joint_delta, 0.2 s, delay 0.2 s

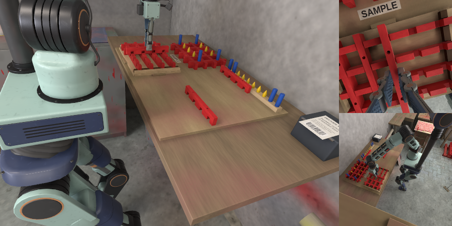R joints -69 36 -24 95 16 54 39, 352 403 944, 0 -2 -100, 0 -100 2, 13. Torso joints 362. Base. Camera 64 -506 1273, 35 73 -59, 93 -36 10

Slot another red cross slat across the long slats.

R507521509507508473494487
